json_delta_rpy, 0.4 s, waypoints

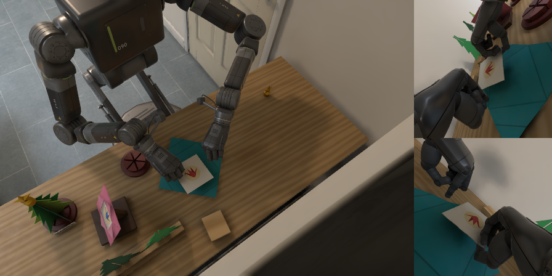R 494 -146 38, 38 7 -92, 91 16 38, 0, tips 17 27 109, 19 31 96, 5 33 93, -10 40 66, -21 39 59. L 527 -18 50, 34 -17 -93, -25 93 -27, 0, tips 21 -44 80, 17 -47 124, 6 -44 74, -10 -40 66, -22 -38 59. Camera 779 -300 928, -33 32 -89, 67 74 2

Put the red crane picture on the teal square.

{"right": {"position": {"x": -30.9, "y": 27.3, "z": -11.4}, "rotation": {"roll": 0.1, "pitch": 0.4, "yaw": 1.3}, "thumb": {"thumb_x": 0.3, "thumb_y": 2.6, "thumb_z": -2.9}, "index": {"index_x": 0.7, "index_y": 4.2, "index_z": 6.6}, "middle": {"middle_x": -0.2, "middle_y": 0.2, "middle_z": -0.3}, "little": {"little_x": 0.2, "little_y": 0.1, "little_z": -0.5}}, "left": {"position": {"x": -0.5, "y": 0.4, "z": 0.1}, "rotation": {"roll": 0.0, "pitch": -0.1, "yaw": 0.1}, "thumb": {"thumb_x": 0.4, "thumb_y": 0.4, "thumb_z": 0.2}, "index": {"index_x": -0.3, "index_y": -0.2, "index_z": 0.4}, "middle": {"middle_x": 0.0, "middle_y": 0.0, "middle_z": -0.1}, "ring": {"ring_x": -0.1, "ring_y": 0.0, "ring_z": -0.6}, "little": {"little_x": 0.1, "little_y": 0.0, "little_z": -0.1}}}
